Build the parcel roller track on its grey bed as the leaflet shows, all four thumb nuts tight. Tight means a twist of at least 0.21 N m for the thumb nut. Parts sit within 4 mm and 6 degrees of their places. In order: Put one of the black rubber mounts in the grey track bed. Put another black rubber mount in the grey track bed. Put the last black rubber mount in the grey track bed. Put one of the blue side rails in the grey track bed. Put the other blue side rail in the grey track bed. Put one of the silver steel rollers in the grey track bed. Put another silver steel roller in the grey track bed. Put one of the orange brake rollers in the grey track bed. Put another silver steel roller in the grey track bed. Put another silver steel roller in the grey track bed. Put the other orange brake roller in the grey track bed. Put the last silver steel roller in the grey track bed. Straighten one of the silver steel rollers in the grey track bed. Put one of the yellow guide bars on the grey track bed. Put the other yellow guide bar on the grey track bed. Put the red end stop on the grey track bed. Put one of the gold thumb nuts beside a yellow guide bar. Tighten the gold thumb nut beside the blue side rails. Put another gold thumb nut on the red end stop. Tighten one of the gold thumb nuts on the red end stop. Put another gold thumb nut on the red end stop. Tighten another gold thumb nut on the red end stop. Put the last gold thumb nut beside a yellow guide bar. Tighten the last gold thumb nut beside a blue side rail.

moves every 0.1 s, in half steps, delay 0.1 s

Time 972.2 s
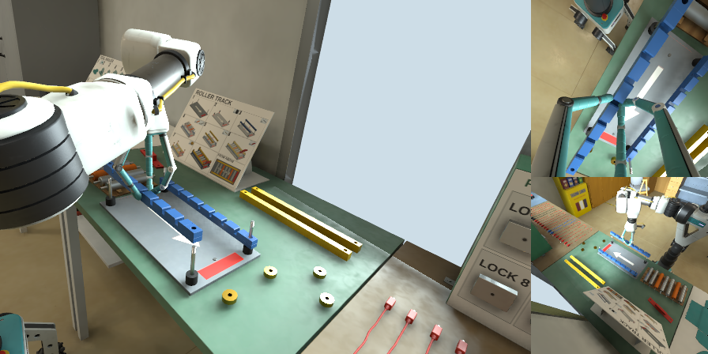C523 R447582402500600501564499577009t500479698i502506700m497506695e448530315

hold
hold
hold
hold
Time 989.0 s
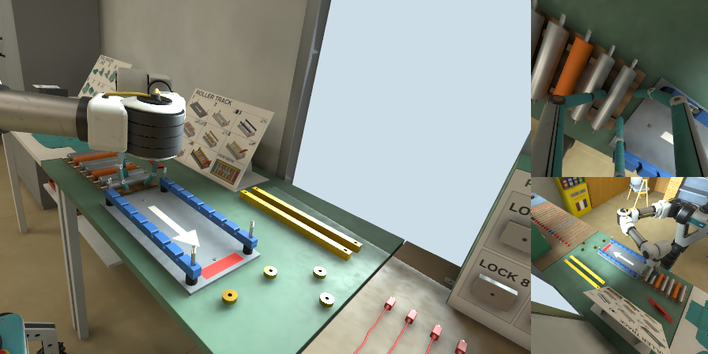C523 R415606460500600500579501439057t500465699i530517699m470518699e456537381

Rt500499500i496498500m503498500
Rt500498500i496498500m503498500
R497498501i496498500m503498500
Ri496498500m503498500
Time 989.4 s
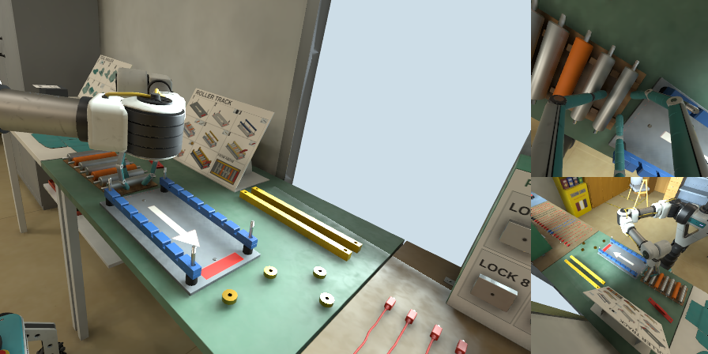C523 R415606460500600500579500439050t500465699i525515699m474515699e456537381

Ri496498500m503498500
Ri496498500m503498500
Ri496498500m503498500
Ri496498500m503498500
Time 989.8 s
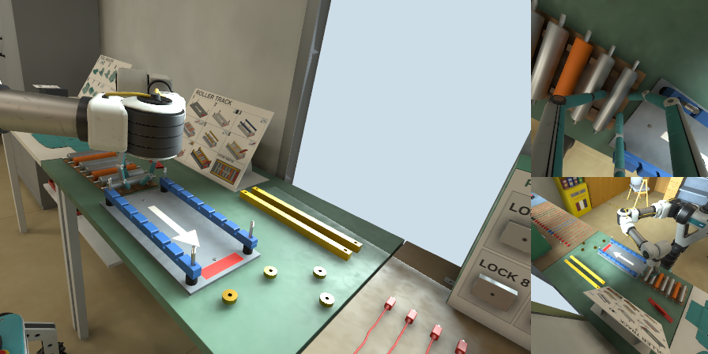C523 R415606460500600500579500439044t500465699i520512699m477513699e456537381

Ri496497500m503498500
Ri496497500m503498500
Ri496498500m503498500
Ri496498500m503498500
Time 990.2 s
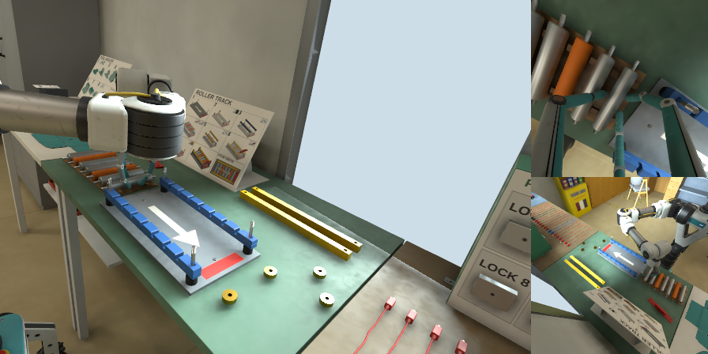C523 R415606460500600500579500439037t500465699i515509699m481511699e456537381

Ri496498500m503498500
Ri496497500m503498500
Ri496497500m503498500
Ri496497500m503499500
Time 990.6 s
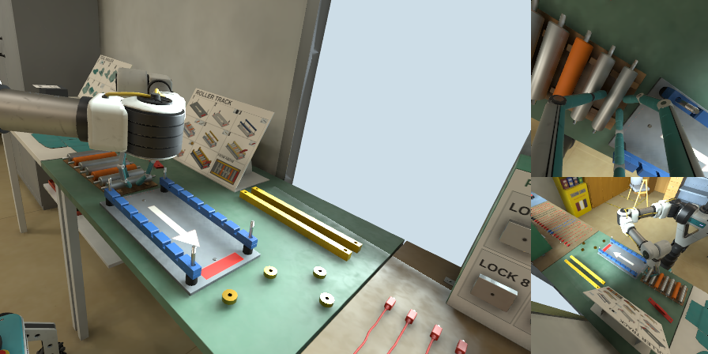C523 R415606460500600500579500439030t500465699i510506699m485508699e456537381

Ri496498500m503499500
Ri496498500m503499501
Ri496497500m503498501
Ri496497500m503498500
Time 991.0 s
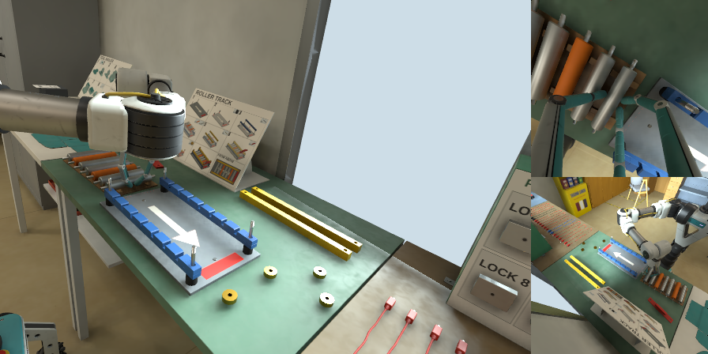C523 R415606460500600500579500439025t500465699i507505700m488507700e456537381

Ri496496500m505497500
Rm505497500
Ri497497499
Rm505497500
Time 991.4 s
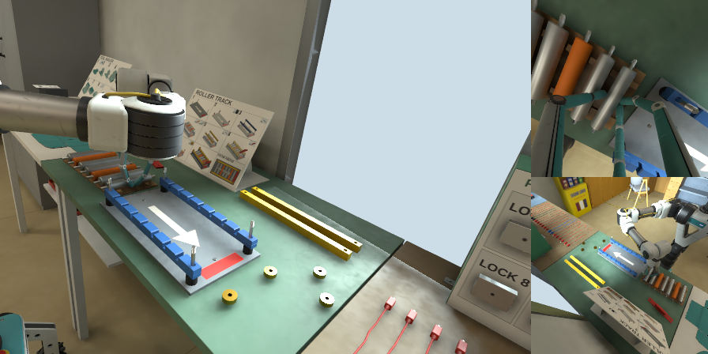C523 R415606460500600500579500439020t500465699i505504701m494504700e456537381

Rt500502500i495496498m504497499
Rt500509499i487491494m511493495
Rt500515497i480487490m518489491
Rt500517496i477486488m521488489
Rt500518496i477486488m521488489
Rt500517496
hold
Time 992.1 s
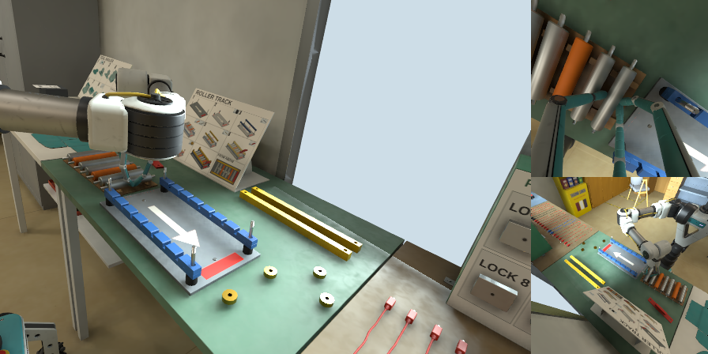C523 R415606460500600500579500439016t500467699i503503700m495503699e456537381

R497494501
R497478501
R498454499
R500424496
R509404489
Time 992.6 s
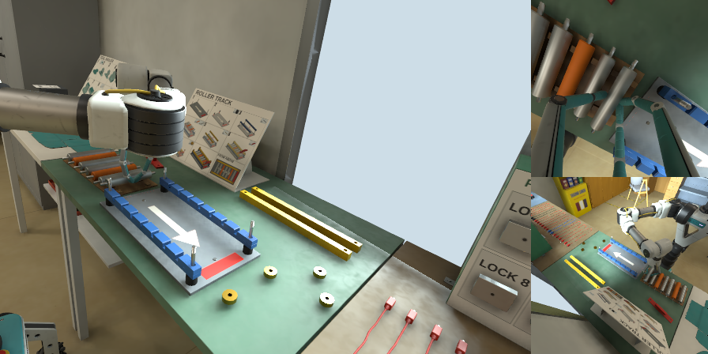C523 R415600460500600501579500439016t500467699i503503700m495503699e456534381

R526402472
R548414454498502499500
R570436435e513470412
R583454424500504500500
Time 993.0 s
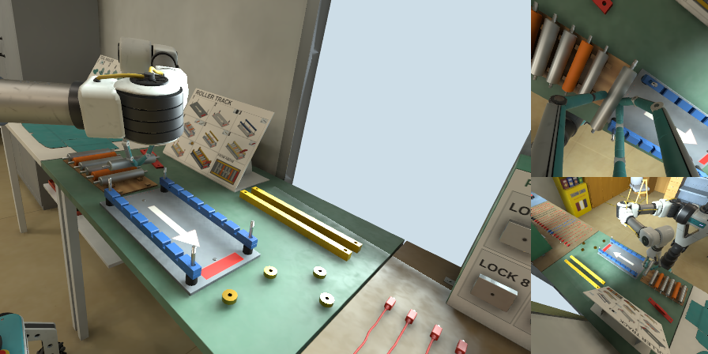C523 R423585452500600500579500438016t500467699i503503700m495503699e458527372

R589472414
R592486413500504500500
R592498413
R594504414498504499500
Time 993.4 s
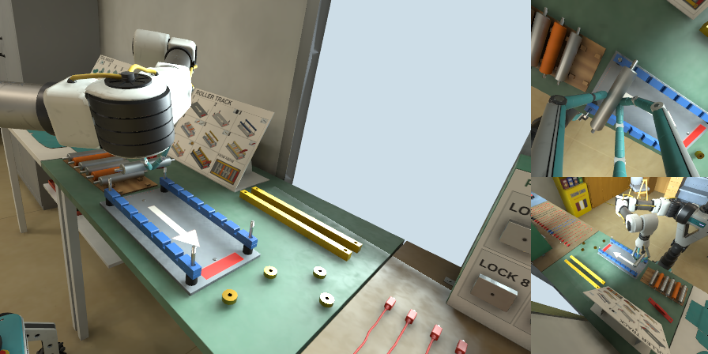C523 R439582437500600501577501437016t500467699i503503700m495503699e458527351

R592510413
R591514415e483512396
R591520415498502499500e479510403
R590524416498504499500e477510414
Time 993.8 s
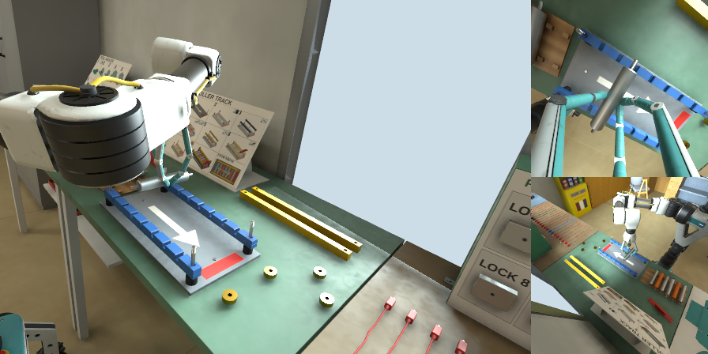C523 R456585421500600501577501436016t500467699i503503700m495503699e455529333

R583528424e476510423
R571530433e479514438
R553528450501502498500e482510452
R534524467e487510467
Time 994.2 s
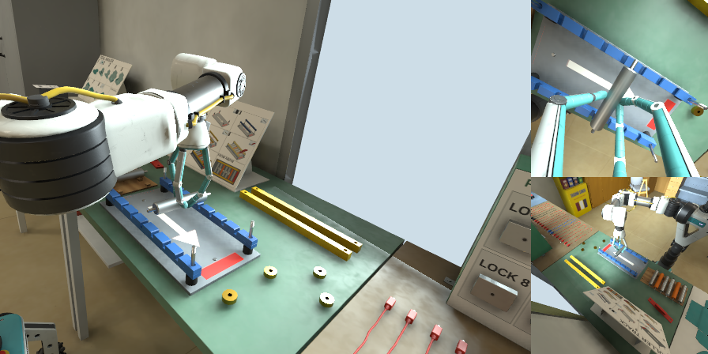C523 R470591408500600500575501434016t500467699i503503700m495503699e451531322

R515512483
R504504493
R498498499498500499500
R497496501
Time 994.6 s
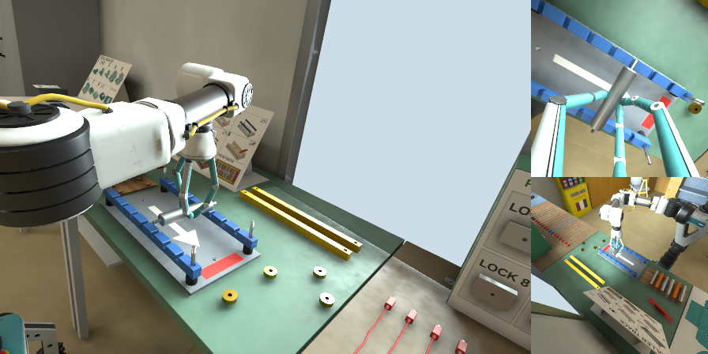C523 R472593405500600500575500434016t500467699i503503700m495503699e450532320

hold
hold
hold
R497500501501498498500
R498504499503496499500
